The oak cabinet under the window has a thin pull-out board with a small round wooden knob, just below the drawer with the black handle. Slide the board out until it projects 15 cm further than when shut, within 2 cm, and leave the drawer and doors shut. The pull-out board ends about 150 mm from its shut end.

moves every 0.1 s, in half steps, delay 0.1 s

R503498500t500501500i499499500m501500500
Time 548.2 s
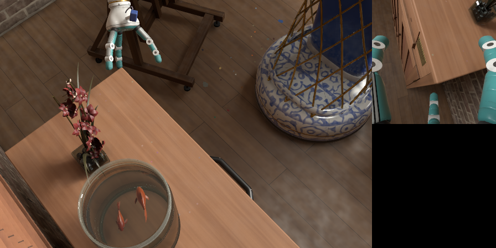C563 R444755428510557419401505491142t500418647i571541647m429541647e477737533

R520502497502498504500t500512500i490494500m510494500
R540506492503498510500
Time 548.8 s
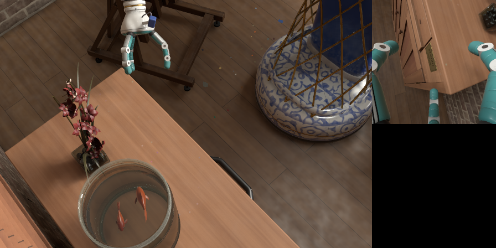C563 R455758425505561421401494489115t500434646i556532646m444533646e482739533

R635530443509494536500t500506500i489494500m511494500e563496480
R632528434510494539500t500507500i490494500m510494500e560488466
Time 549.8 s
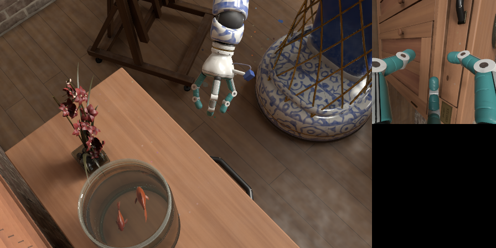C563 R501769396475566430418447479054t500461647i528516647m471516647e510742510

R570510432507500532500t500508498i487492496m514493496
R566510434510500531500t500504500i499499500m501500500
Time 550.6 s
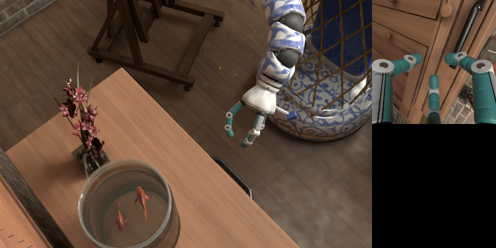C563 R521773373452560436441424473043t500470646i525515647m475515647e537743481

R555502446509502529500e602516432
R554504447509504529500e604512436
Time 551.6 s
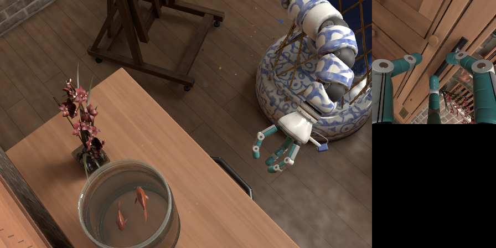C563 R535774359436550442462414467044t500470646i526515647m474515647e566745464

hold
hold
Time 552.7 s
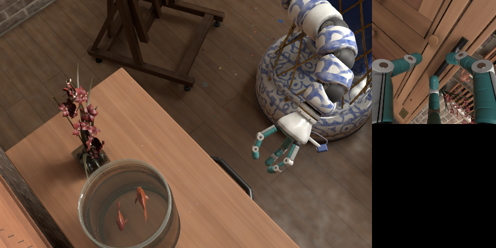C563 R534774359435550443462414467044t500470646i526515647m474515647e566745464

R461538451
R458542449499502502500
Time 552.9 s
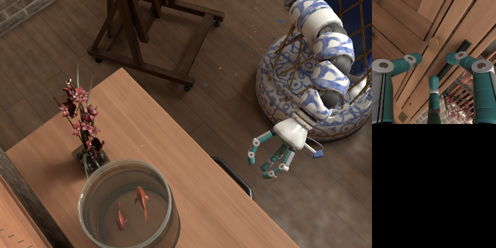C563 R531777355435551443462414467044t500470646i526515647m474515647e567746462

R460542452e546484452
R468536458e545480453
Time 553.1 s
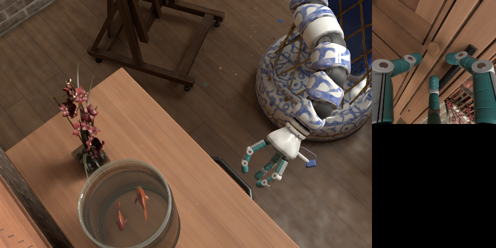C563 R527781351434550444462413467044t500470646i526515647m474515647e570745458

R474530467500500500500e541478455
R478524475e532480461
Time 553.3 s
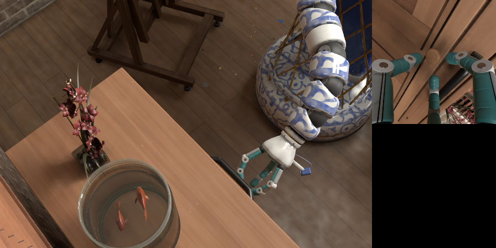C563 R523785346434550444462413468044t500470646i526515647m474515647e576743452

R487518481
hold
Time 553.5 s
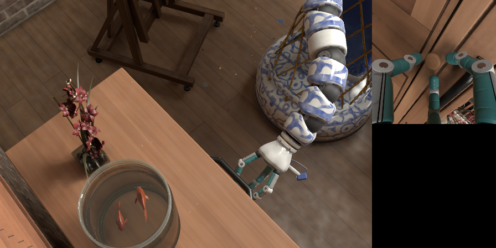C563 R521787345434550444462413467044t500470646i526515647m474515647e578741449

hold
hold
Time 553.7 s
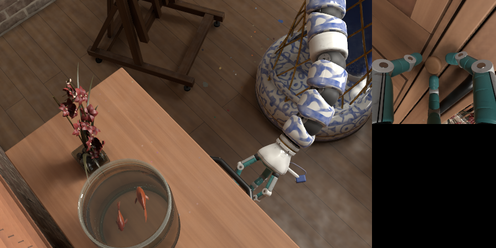C563 R522787344434550444462413467043t500470646i525515647m474515647e579741449

hold
R498500499t500505500i496498500m505498500
R497500498
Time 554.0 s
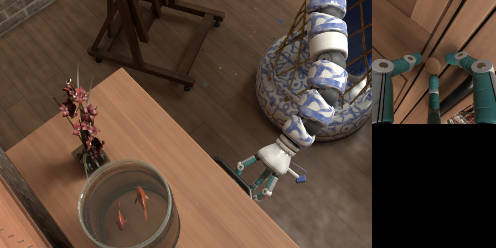C563 R522787344434550444462413467043t500470647i525515647m474515647e579741449

R495500497t500505500i496498500m505498500
R495500497t500505500i496498500m505498500
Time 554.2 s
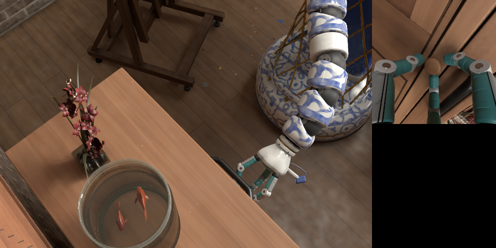C563 R521787344434550444462413467034t500475646i522512646m478512647e579741448

Rt500505500i496498500m504498500
Rt500502500i496499500m504498500
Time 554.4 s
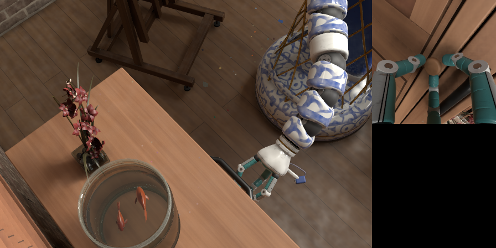C563 R521787343434550444462413467030t500477647i520511646m480511646e579740448

R496500499t500499500i496499501m504498501
Ri496499501m504498501
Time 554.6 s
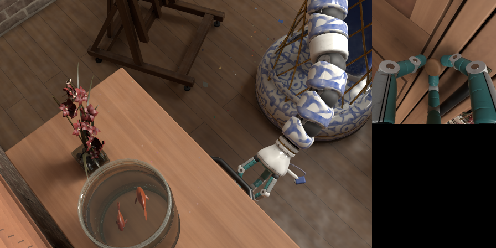C563 R521787343434550444462413467026t500477647i518510646m483509646e579740448

Ri496499500m504498500
Rt500507497i493497496m508497496
Rt500520491i478488486m523488485
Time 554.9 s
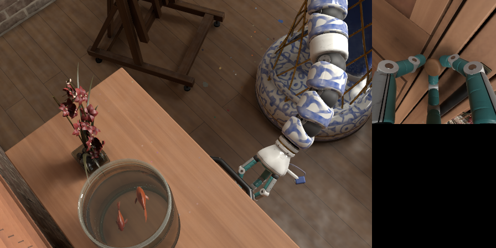C563 R521787343434550444462413467023t500476647i516508647m485507647e579740447

R499498502t500531483i466481472m534481471
R507496507t500532480i464480467m536479467
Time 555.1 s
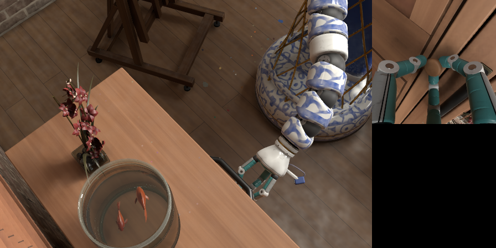C563 R521788343434550444462413467019t500479646i514508645m487507646e579740447

R517494514i465480468m534480468
R530494526t500530481
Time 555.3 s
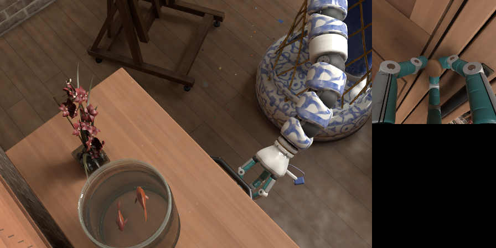C563 R521788343434550444462414467016t500481645i513508645m489507645e579741448

R542494537m533479469e488526545
R554494548e485526556
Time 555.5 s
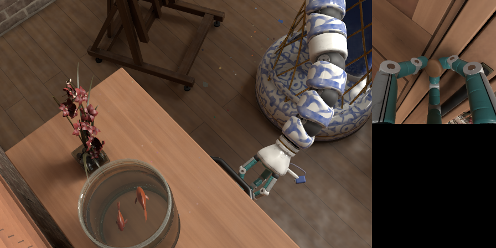C563 R523788345434550444462414467016t500481645i513508645m489507645e577743451

R563494554e480528557
R569494558e478528556
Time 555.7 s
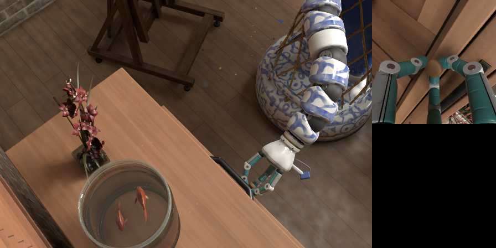C563 R526788348434550444462414467016t500481645i513508645m489507645e577744454

R571496559
R574496562
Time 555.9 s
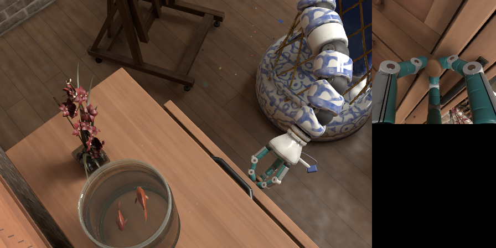C563 R532788353434550444462414467015t500480645i513507645m489506645e574748461

R574496564
R567496557
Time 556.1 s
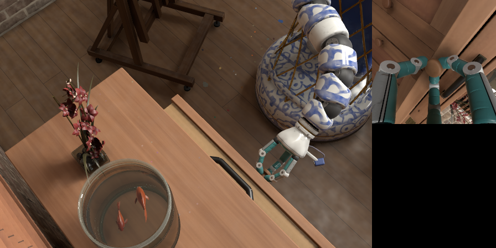C563 R537788357434550444462414467015t500481645i513507644m489507645e573749463

R559496551
R547496541e499506522
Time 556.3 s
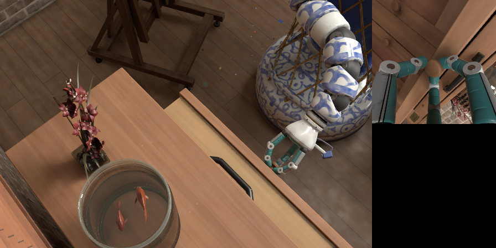C563 R544788363434550444462413467015t500481645i513507644m489507645e573752468

R537496531500500500500
R525496520
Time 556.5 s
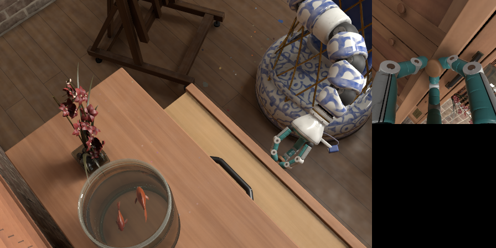C563 R546788365434550444462413467015t500481645i513507644m489507645e573752469

hold
hold
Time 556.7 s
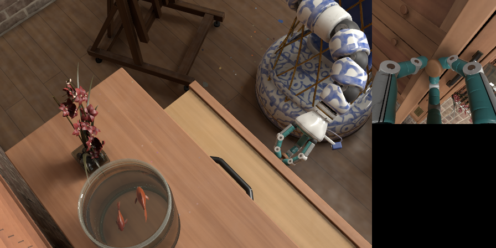C563 R549788367435550444462414467015t500481645i513507644m489507645e572752470

hold
R507496505t500527484i470482475m528481475
R507494505t500512495i486492492m513491492
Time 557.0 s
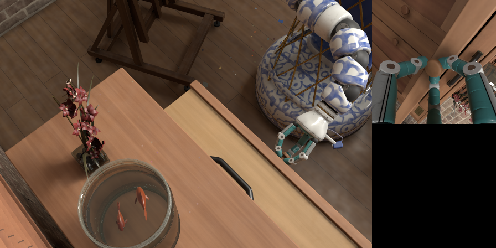C563 R549788368434550444462414467015t500481645i513507644m489507645e572752470

R508494506t500499500i501500500m499500500
R508494506t500497500i502501500m498501500
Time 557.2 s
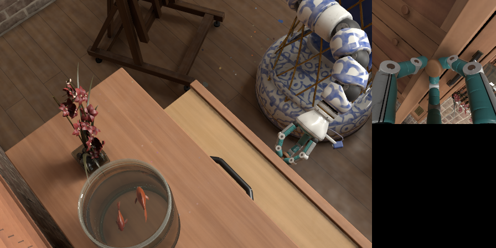C563 R549788368434550444462414467016t500480645i513507645m489507645e572752470

R508494506t500496500i503502500m497502500
R510494510t500487500i514508500m484510500
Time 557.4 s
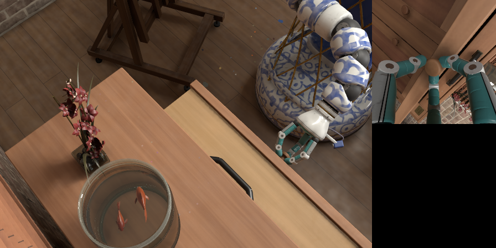C563 R550787368434550444462414467023t500476646i516509646m486508646e573752470

R516490516t500480499i520512500m478513499
R526482523t500486500m480512499
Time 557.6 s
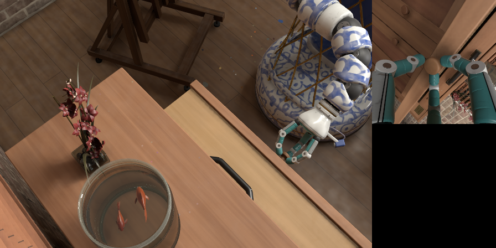C563 R550787368435550443462413467031t500473646i519511646m482511646e572752470

R537472534t500496500i508505500m491505500
R549462542i501501501m499500501
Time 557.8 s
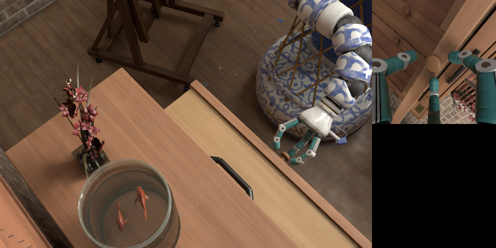C563 R553785371435550443462414467064t500459646i534520646m465520646e572752472

R552458544
R551458543
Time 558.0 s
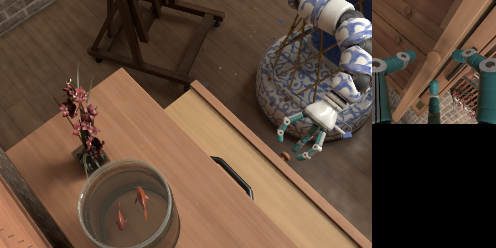C563 R557782374435550443462414467064t500461646i534520646m465520646e572751473

R544464535
R534474529
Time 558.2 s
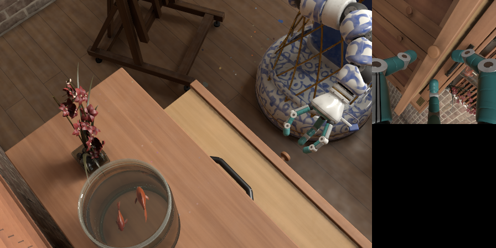C563 R561779378435550443462414467062t500461646i534520647m466519647e573750474

R523482516
hold
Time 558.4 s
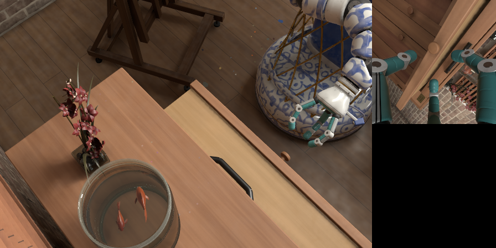C563 R564777380435550443462414467062t500461646i534520647m466519647e574750475

hold
hold
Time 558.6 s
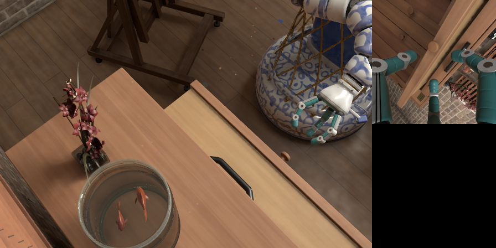C563 R564776381435550443462414467062t500461646i534520647m466519647e575750475

hold
hold
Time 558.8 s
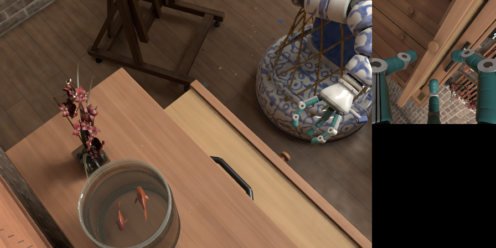C563 R564776381435550444462414467062t500461646i534520647m466519647e575750475

hold
hold
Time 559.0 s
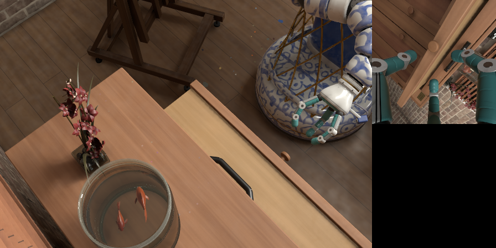C563 R564776381434550444462414467062t500461646i534520647m466519647e575750475

hold
hold
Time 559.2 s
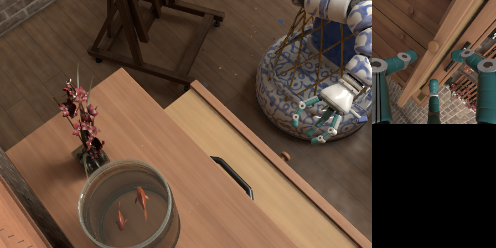C563 R564776381434550444462414467062t500461646i534520647m466519647e575750475

hold
hold
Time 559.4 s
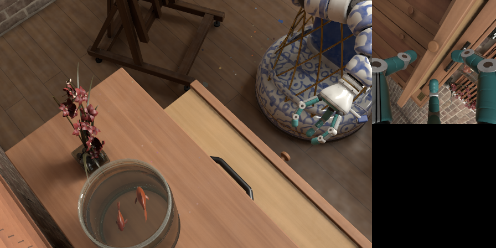C563 R564776381434550444462414467062t500461646i534520647m466519647e575750475

hold
hold
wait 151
done
